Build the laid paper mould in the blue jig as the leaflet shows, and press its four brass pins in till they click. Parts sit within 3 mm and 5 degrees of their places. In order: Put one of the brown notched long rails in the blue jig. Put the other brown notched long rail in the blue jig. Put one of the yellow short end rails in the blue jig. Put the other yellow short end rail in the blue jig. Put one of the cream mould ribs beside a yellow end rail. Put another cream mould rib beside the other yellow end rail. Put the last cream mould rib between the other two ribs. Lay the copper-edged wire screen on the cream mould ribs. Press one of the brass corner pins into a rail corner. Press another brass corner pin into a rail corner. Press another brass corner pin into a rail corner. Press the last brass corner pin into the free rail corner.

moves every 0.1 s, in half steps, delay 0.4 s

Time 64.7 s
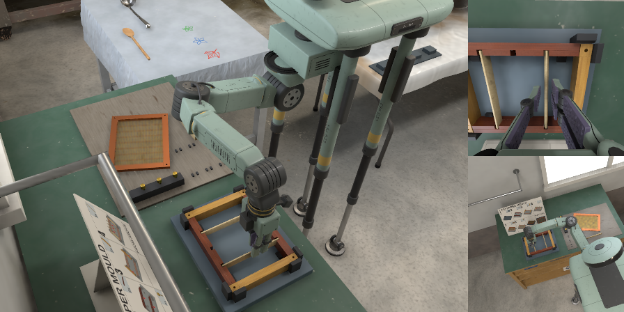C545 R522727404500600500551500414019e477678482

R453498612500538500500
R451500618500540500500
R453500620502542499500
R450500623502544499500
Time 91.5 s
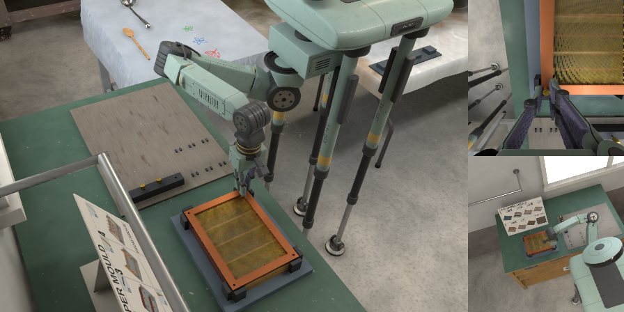C545 R515726451499600500414499450011e461673523

R500498500500500500515
R500498500500500500514
hold
hold
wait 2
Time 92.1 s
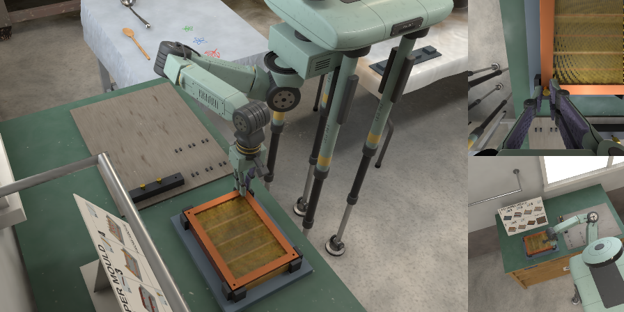C545 R515726451499600500414499450014e461673523

R500498500
R500486500
R498472500
R489466501
R474470506
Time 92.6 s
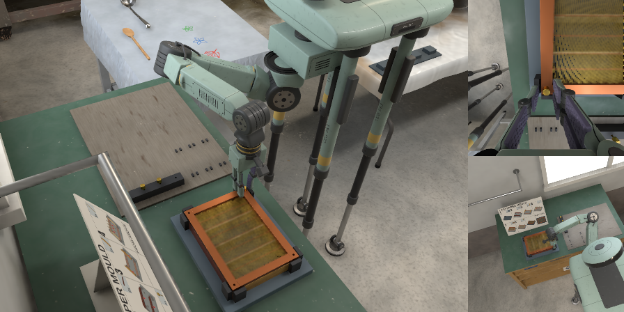C545 R515725451499600500414499450025e461673523

R444482510
R416494516
R390500519500500498500
R377500522
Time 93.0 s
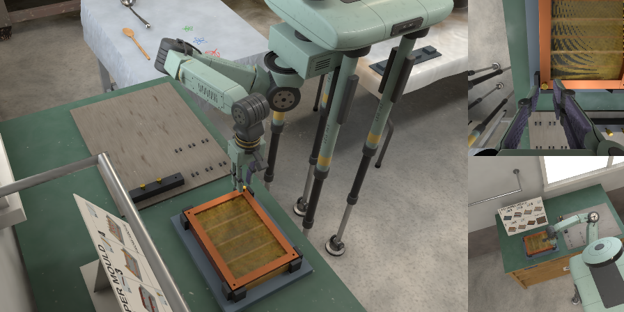C545 R513720452499600500414499450025e462671524

R370502525e496520565
R368502524e505496561
R374504524e506496549
R383508522500500502500
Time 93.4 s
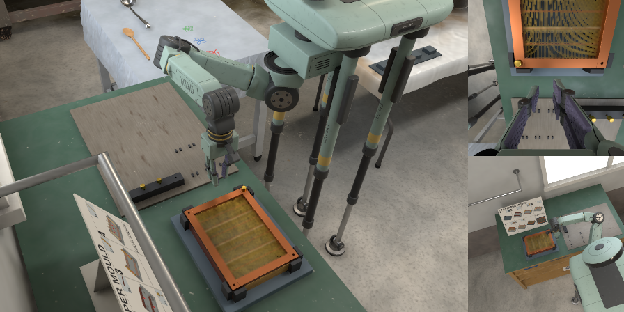C545 R494718455500600500414500450025e459675534

R409514516
R435518510
R466518506
R487516503
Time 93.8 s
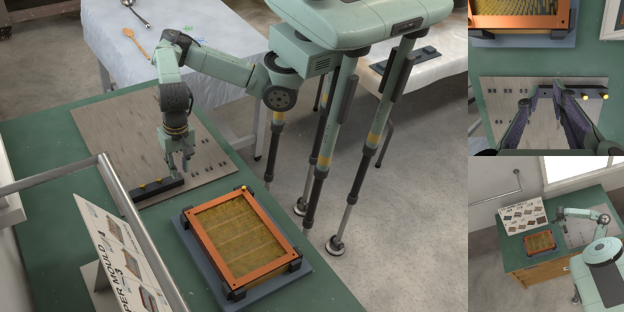C545 R466719460501600500414501450025e459677547

R498510500
R500506498
hold
hold
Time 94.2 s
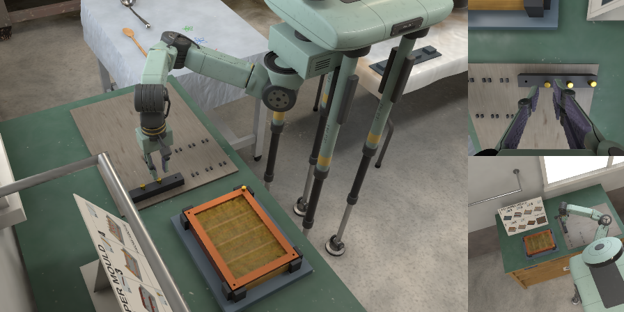C545 R454722462500600500414501450025e459680550

hold
R500510500
R500522500
R500528500
R500528500
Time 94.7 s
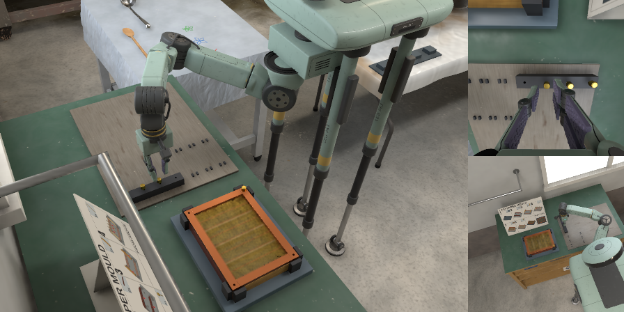C545 R454723462500600500414500450025e459681550

R500522500
R500518500
R500510500
R500506500
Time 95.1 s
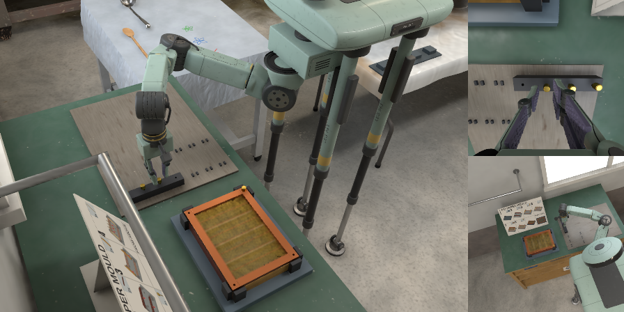C545 R454728462500600500414500450025e458683550

hold
R500500500500500500475
hold
hold
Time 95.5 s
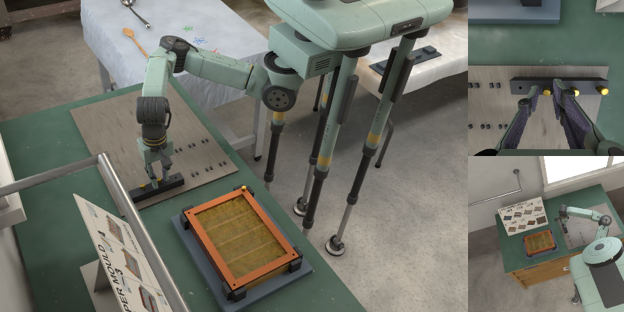C545 R454731462500600500414500450025e458685551

hold
hold
hold
R500492500
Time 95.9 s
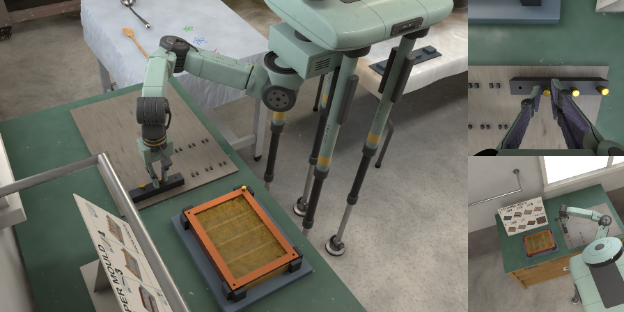C545 R454731462500600500414500450014e458685551

R500474500
R500452500
R500430500
R503422497
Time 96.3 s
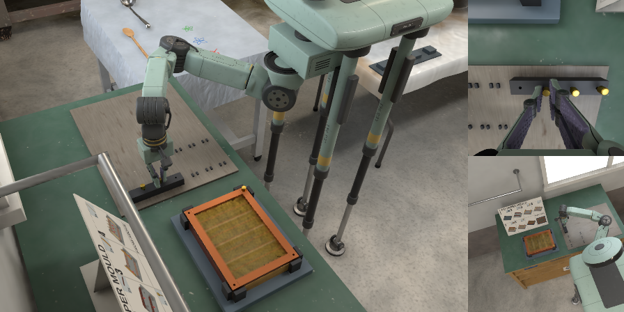C545 R454731462500600500414500450011e458685551

R507424489
R519444474
R535470451
R548488432
